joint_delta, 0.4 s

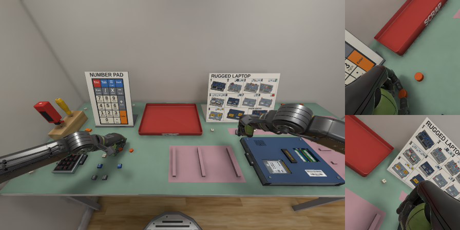R joints 86 79 -85 128 -119 69 -125, 430 -303 909, -1 0 -100, 100 -1 -1, 0, tips 21 44 80, 17 46 124, 6 43 75, -10 41 66, -23 39 59. L joints 59 74 -80 122 50 -48 40, 425 269 785, -2 0 -100, -94 34 2, 7, tips 17 -31 106, 18 -62 107, 6 -44 67, -9 -41 60, -21 -40 54. Torso joints 343. Base. Head 0 42. Camera 105 0 1319, 74 0 -67, 0 -100 0

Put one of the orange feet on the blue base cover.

Rt500500501i500502501m500500500r500499501l500500501 L546518535528576445469496t500498499i501504499m500500500r499499499l500501500 B500500500
